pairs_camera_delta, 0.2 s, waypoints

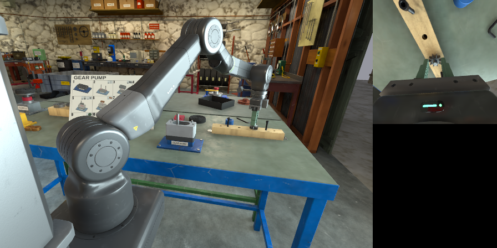R 321 -10 884, -2 93 36, 49 -30 82, 31. Base. Camera 367, 2 -93 -36

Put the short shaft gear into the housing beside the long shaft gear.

position x=-1 y=+3 z=+2
